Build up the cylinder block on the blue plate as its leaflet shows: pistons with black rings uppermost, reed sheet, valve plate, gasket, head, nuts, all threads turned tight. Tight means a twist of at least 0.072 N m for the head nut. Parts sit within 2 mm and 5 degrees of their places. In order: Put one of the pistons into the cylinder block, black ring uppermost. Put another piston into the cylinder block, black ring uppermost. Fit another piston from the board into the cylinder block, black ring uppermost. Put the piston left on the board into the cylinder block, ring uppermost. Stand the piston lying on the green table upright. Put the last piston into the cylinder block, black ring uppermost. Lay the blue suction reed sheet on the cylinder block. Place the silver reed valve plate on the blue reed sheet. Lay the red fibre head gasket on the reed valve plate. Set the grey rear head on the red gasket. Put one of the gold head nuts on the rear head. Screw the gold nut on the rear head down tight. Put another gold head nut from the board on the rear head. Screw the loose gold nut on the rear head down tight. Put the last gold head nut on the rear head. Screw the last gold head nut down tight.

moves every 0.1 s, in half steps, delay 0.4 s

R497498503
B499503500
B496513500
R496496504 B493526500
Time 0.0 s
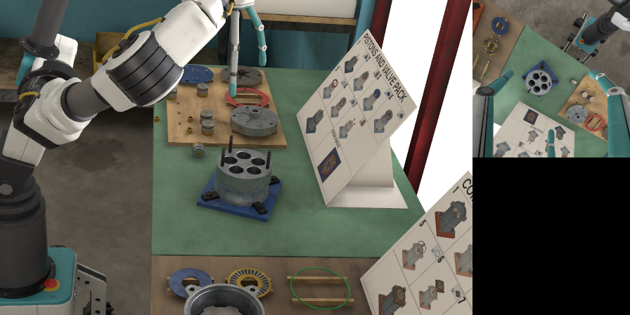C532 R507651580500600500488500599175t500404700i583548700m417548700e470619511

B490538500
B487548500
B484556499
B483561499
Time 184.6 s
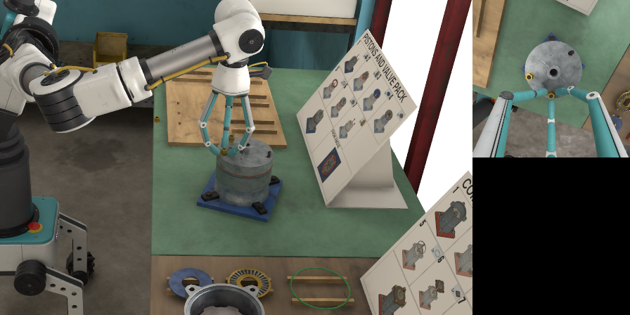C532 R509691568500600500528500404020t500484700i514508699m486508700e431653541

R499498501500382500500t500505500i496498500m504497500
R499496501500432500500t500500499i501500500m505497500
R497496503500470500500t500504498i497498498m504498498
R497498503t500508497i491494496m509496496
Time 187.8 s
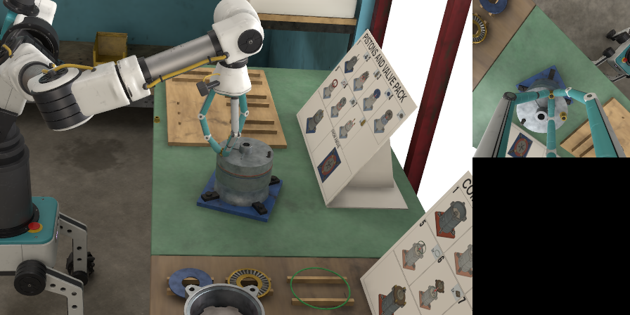C532 R509691568500600500493500600008t500490699i509506699m491505699e430652540

R497496503500440500500t500499500i500501500m499500500
R497496503500388500500t500499500i501501500m499501500e506500503
R497496503500364500500t500499500i502501500m499501500
R497496503500356500500t500498500i502501500m499502500
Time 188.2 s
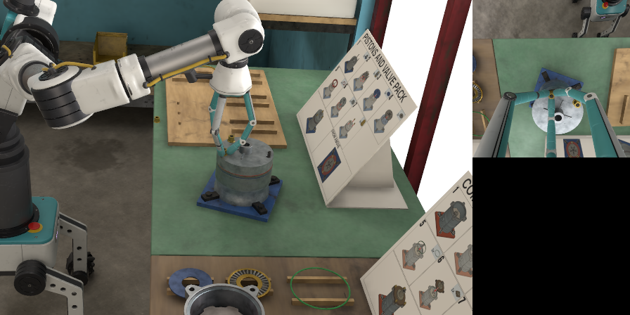C532 R509691568500600500543500590010t500489699i510506699m490505699e430651541

R497496503500354500500t500497500i503501500m498502500
R497498503500352500500e504502501
R499498501500352500500m498501500
R497498500500352500500t500499500
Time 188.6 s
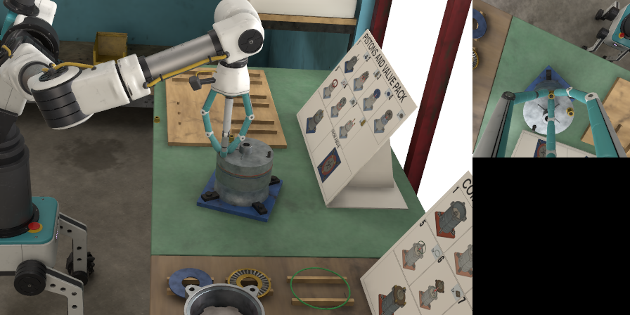C532 R509691568500600500484500599014t500487699i512508699m488507700e430651541

R496498502500352500500t500499500
R496498502500352500500m499500500e503504500
R496496502501358499500t500499500
R497496503501388499500
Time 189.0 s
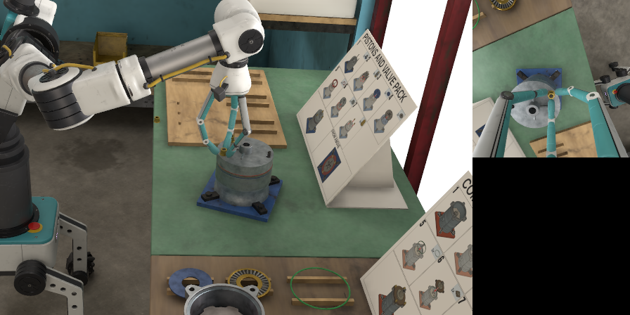C532 R509691568500600500413500549019t500484699i514508699m486508700e430652541

R499496501501426499500
R499498501500460500500i501500500
hold
hold
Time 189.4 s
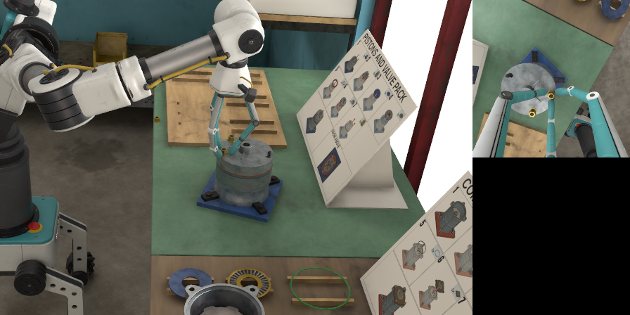C532 R509691568500600500402500481020t500483699i514508699m486508700e430652540

hold
hold
hold
R497496503499516499500
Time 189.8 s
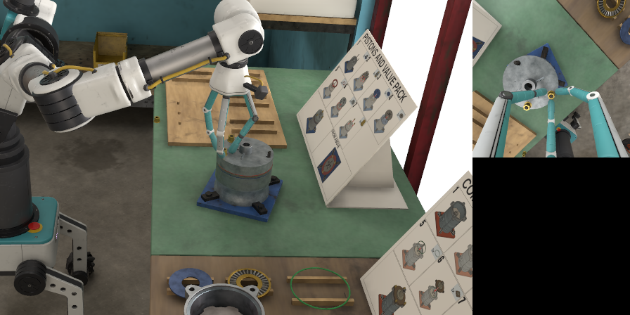C532 R509691568500600500405500469021t500483699i515508699m486508700e431653541

R497496503499528499500t500502500i498499500m503499500
R497496503500528500500t500504500i496498500m505497500
Rt500504500i496498500
R499498501500508500500t500504500i496498500m505497500
Rt500504500i496498500m505497500
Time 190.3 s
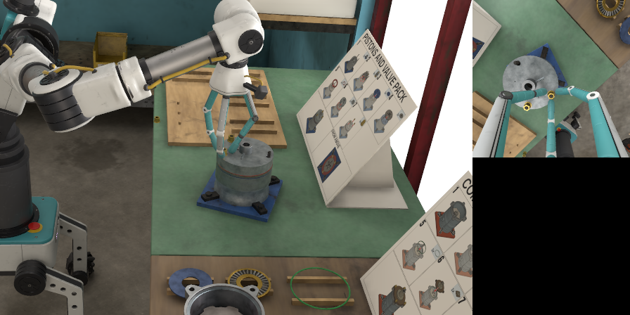C532 R509691568500600500403500475020t500483699i515508699m486508700e431653541

Rt500504500i496498500m501500499
Rt500504498i493496497m508495496
Rt500513494i482489491m520488490
Rt500516493i478487489m524486489
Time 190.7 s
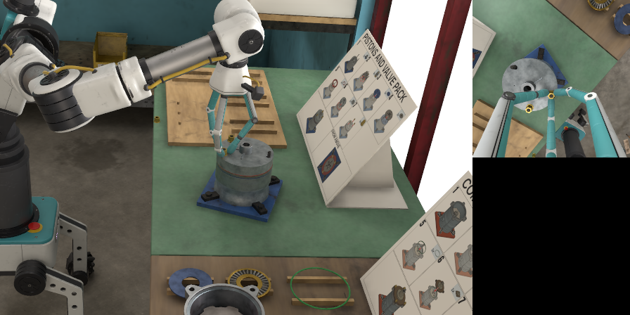C532 R509691568500600500402500482010t500488700i510506700m490506701e431653541

Ri480488490
R496496502500502500500
R496496502500510500500
R496496502500520500500
R497496503500528500500
R497496503500532500500
R499496501500536500500e499494501
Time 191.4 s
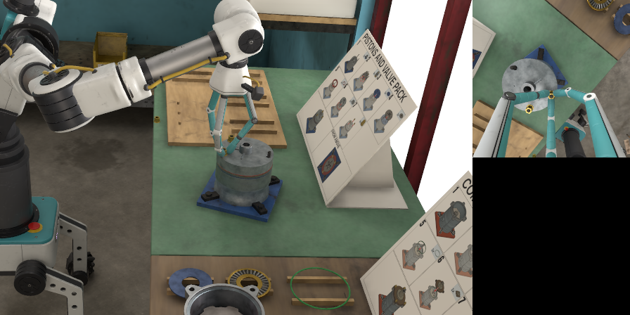C532 R509691568500600500401500483007t500490698i509505699m491505699e431653541

R499496501500540500500
R497496500499546499500i478490490m521486490
R497496503499550499500
R497496503499552499500
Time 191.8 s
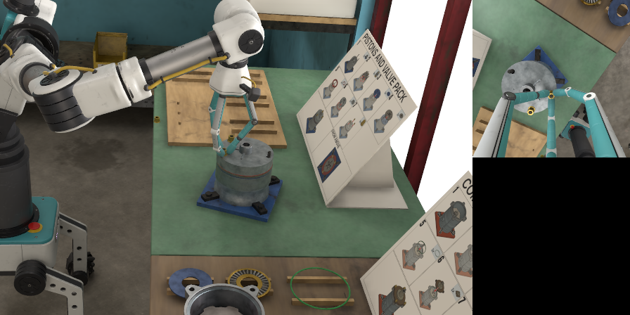C532 R509691568500600500400500497007t500490698i510504699m492505699e431653541

R497496503500552500500
R499496501500554500500
R499496501500554500500
R499496501500554500500
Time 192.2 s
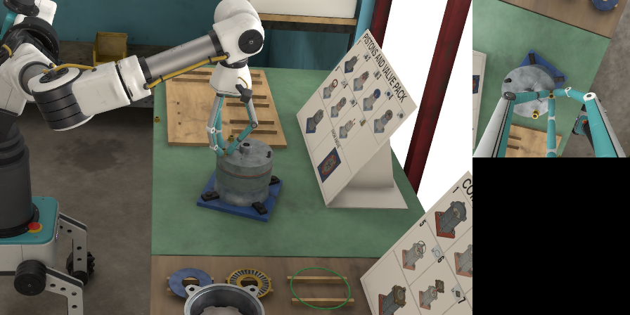C532 R509691568500600500402500522007t500490698i509505699m492505699e430652541

R497496503500554500500
R497496503500554500500
R497496503499554499500
R497496503499554499500e499494501
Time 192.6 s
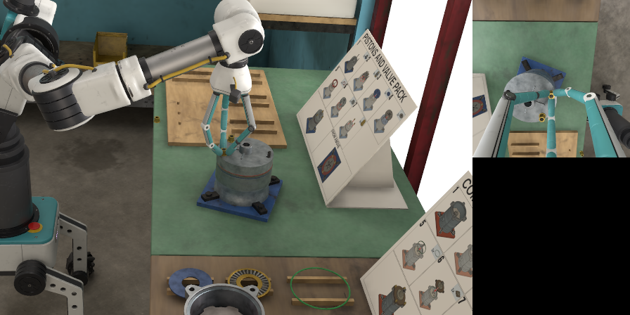C532 R509691568500600500414500552007t500490698i509505699m492505699e431652541

R497496503500554500500
R497496500500554500500i477491490m520485490
R497496500500554500500
R496496502500554500500
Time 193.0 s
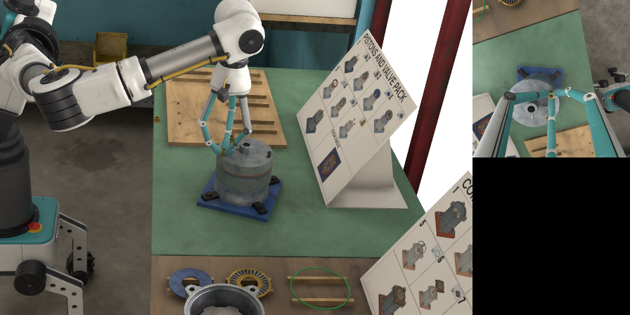C532 R509691568500600500433500574007t500490698i510504699m492506699e430652541

R497496503500554500500
R497496503500554500500i476493490m519483490
R497496503500554500500
R497496503500554500500t500517493i472492488m521481488
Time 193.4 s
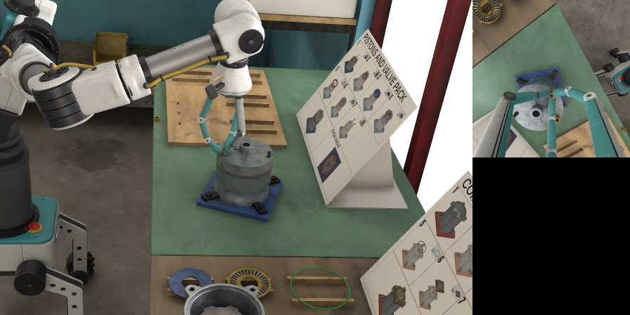C532 R509691568500600500457500590007t500490698i510504699m493506699e430651541

R497496503500552500500t500520492i469490486m524479486
R497496503500546500500t500522491i467489484m527477484
R497496503499536499500
R496496502499526499500i466490484m526477484
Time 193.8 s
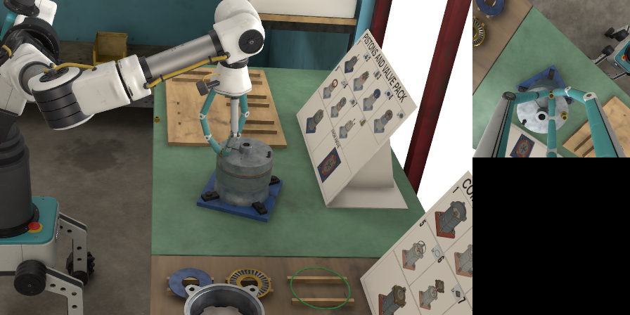C532 R509691568500600500485500599007t500490698i510504699m493506699e430652541

R496496502500516500500
R496496502500512500500
R497496503500510500500i465492484m525475484
R497496503500508500500e503494503
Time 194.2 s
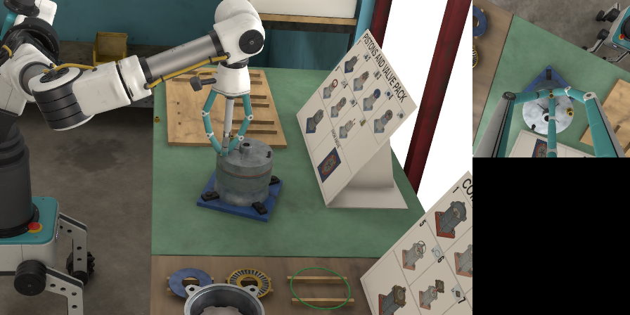C532 R509691568500600500507500600007t500490698i510503699m494506699e430652541

R497496503500508500500
R497496503500508500500m524474484
R497496503500510500500
R497496503500510500500i464493483
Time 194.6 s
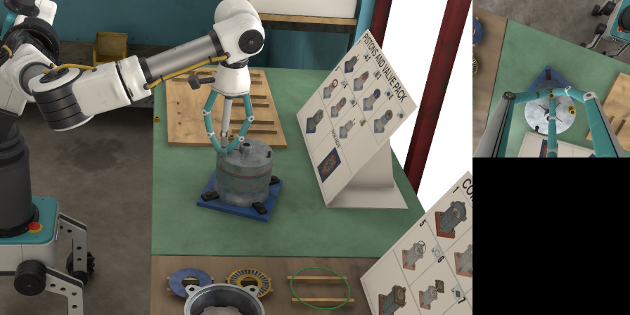C532 R509691568500600500512500599007t500490698i510503699m494506699e430652541

R496496502500510500500
R496496502500508500500m523473484
R497496503500500500500
Ri464494483
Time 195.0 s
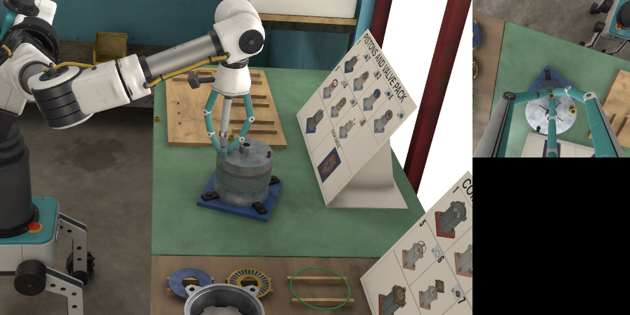C532 R509691568500600500517500599007t500490698i510503699m494506699e430651541

hold
hold
hold
Rt500516494i472495489m518479489
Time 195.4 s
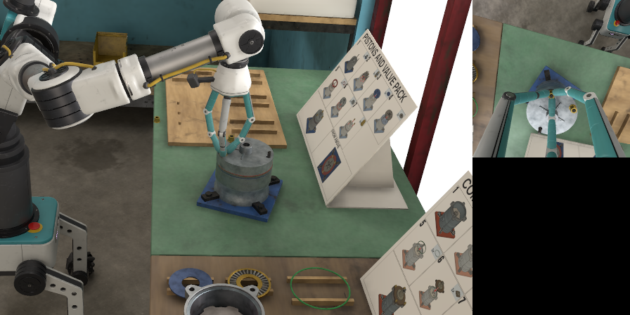C532 R509691568500600500518500598007t500490698i510504699m493506699e430651541

Rt500506498i490498497m506493497
Rt500499500i501500500m499500500
Rt500499500i501501500m499501500
Rt500499500i501502500m498500500
Rt500498500i501502500m498500500
Rt500496500i503502500m497501500
hold
Ri502502500m496502500
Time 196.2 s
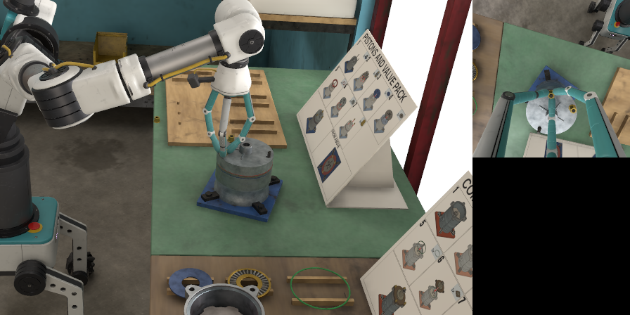C532 R509691568500600500518500598013t500487699i512505699m491507699e430651541

hold
R497494500t500499501i500502500m497501500
R496478502
R495460506500496500500t500498500i502501500m498501500
R483444531500482500500t500498500i502501500
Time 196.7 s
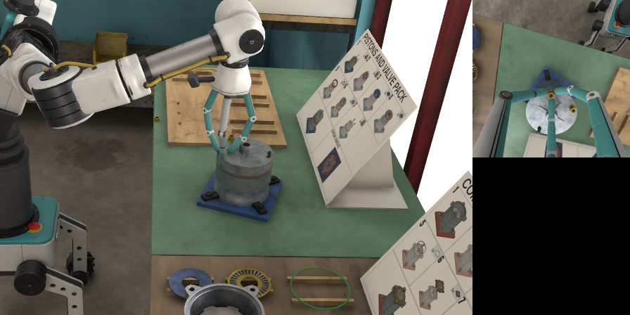C532 R509691568500600500518500598020t500483699i515507699m487508699e430651541

R469440561500464500500
R449454595499434499500
R436472618499408499500e502490504
R429486630500390500500e503490506
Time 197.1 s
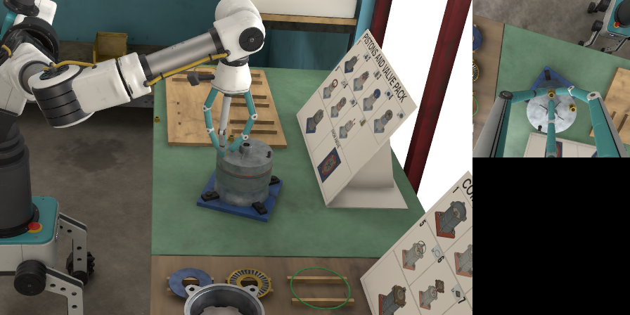C532 R509688568500600500517500599024t500482699i516509699m484509700e431649542

R426492635500382500500
R425496637501378501500
R425498637501378501500
R425498637501378501500e528484523
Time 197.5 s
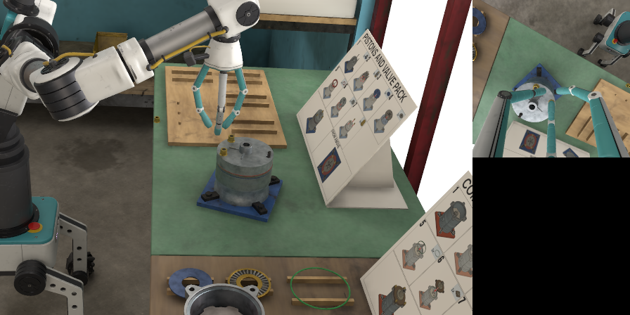C532 R501682584501600499474501597026t500481700i517510699m484510700e431647543

R425500637501378501500e531478528
R426504638501378501500e536472535
R425512637501378501500
R427526634501378501500
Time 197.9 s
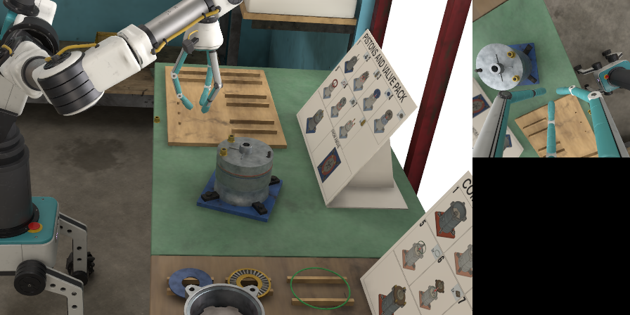C532 R490681606501600499420501560026t500481700i517510699m484510700e435644546

R430542628501378501500
R434566618501378501500e557504544
R441586603501378501500e557516541
R453602582501384501500e552532529
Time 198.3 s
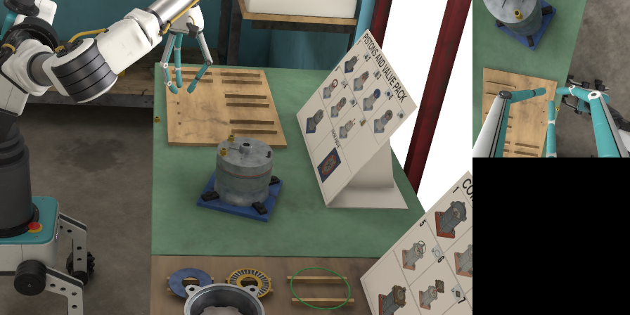C532 R479683627501600500400501499026t500481700i517510699m484510700e441639552

R466610558501394501500e543540521
R479598535501420501500
R487580518501448501500
R492554509
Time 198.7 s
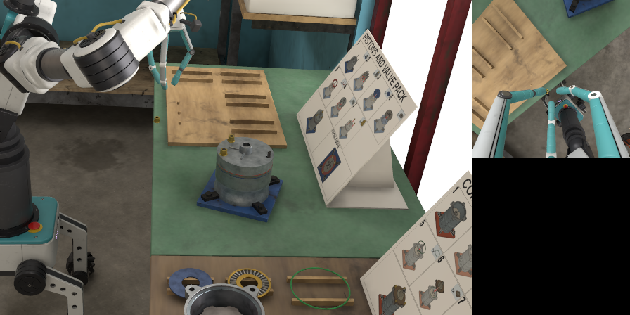C532 R470693642501600499417500444026t500481700i517510699m484510700e451639560

R496534504
R497520503
R499512501
hold
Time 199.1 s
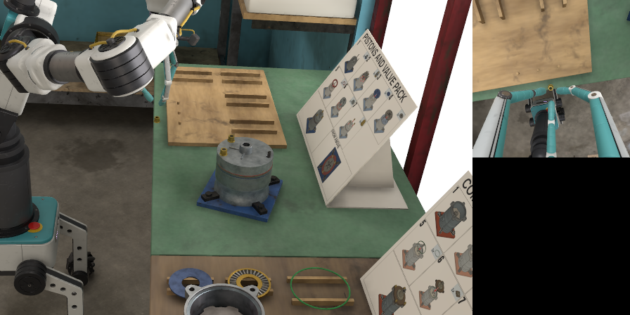C532 R467709648500600500448500414026t500481700i517510699m484510700e455645561

hold
hold
hold
R499512501
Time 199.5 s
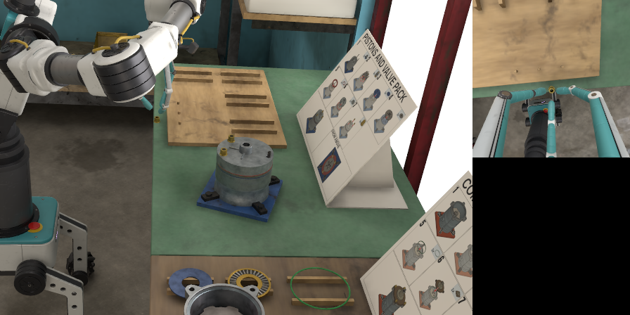C532 R467712648500600500450500414026t500481700i517510699m484510700e456646561

R497528500
R497540500
R497542500
R497530500500498500500
R499516501
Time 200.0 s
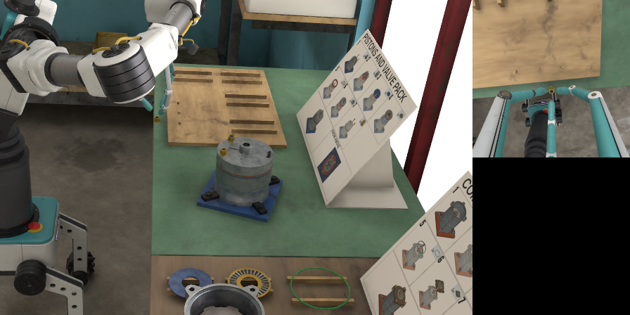C532 R467713648500600500450500414026t500481700i517510699m484510700e456647561

hold
Rt500503500i498499500m502498500
Rt500505500i496498500m504497500
Rt500505500i496498500m504497500
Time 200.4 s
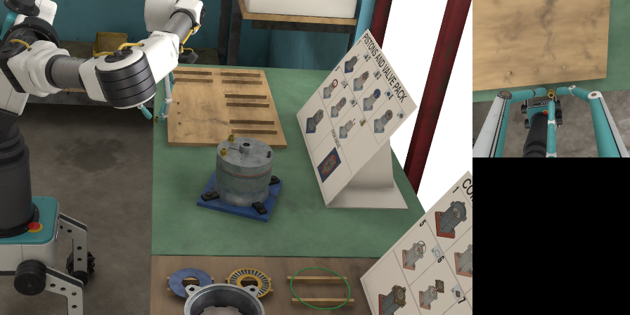C532 R467719648500600500450500413026t500481700i517510699m484510700e457650560

Rt500505500i496498500m504498500
Rt500505500i496498500m504498500
Rt500505500i496498500m504498500
Rt500505500i496498500m505497500
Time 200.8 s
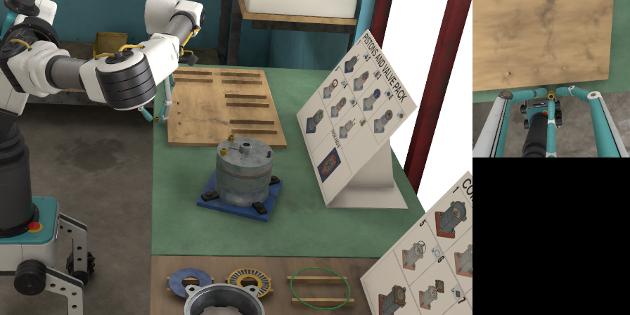C532 R467720648500600500450500413019t500484700i514508699m486508700e457650560

Rt500502499i497498499m503498499
Rt500506497i493495496m508495496
hold
Ri493496497m507496497
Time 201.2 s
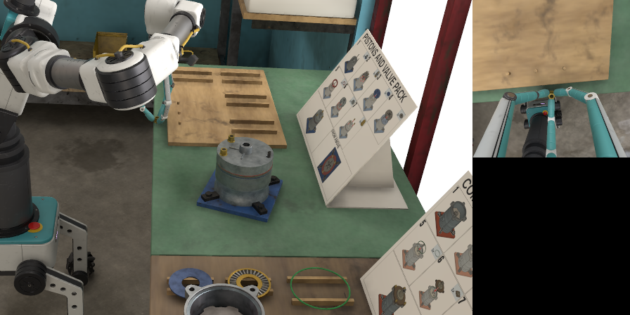C532 R467720648500600500450500413011t500489700i511506700m490506700e457650560

Ri493497498
hold
Rt500505499
hold
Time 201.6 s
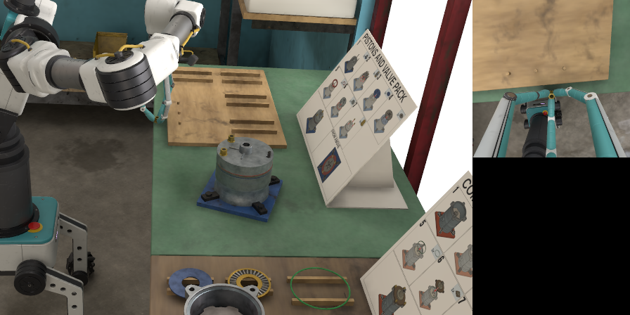C532 R467720648500600500450500413009t500490699i510506699m491506699e457650560

hold
R497478503
R499456501
R501420499500490500500e484474497
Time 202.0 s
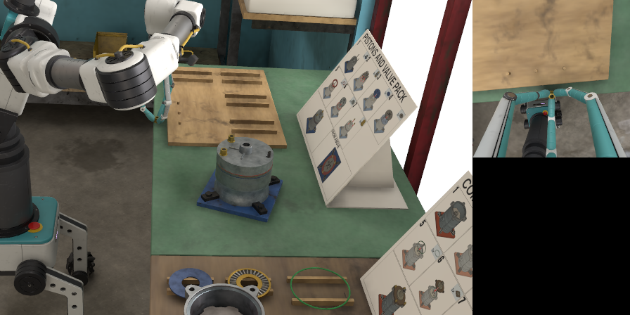C532 R467720648500600500450500413009t500490699i510506699m491506699e457650560

R505392491500476500500e480468495
R517364478500456500500e474464493
R532350459500440500500
R553356435500428500500
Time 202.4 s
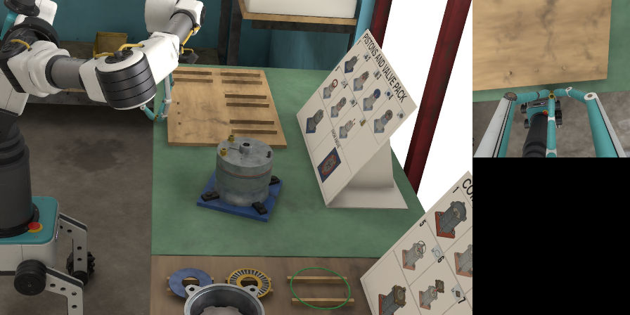C532 R467715648500600500451500413009t500490699i510506699m491506699e456648560

R572372411500424500500
R591402391499422499500e469510466
R602430376499422499500e463508464
R608456366499422499500e466512466
